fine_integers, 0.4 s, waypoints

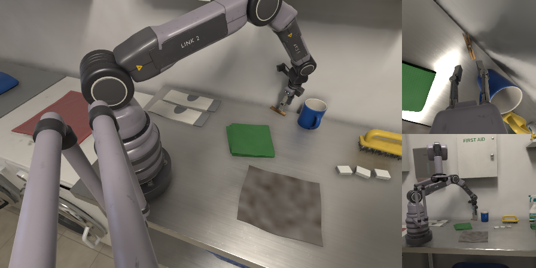R 592 30 72, 17 19 -97, 96 20 21, 32. Camera 14 -426 569, 30 64 -71, 91 -42 0
59176,2987,7165,19278,24249,4065,3173

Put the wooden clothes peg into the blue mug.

59997,3573,5448,18959,24425,4157,3173
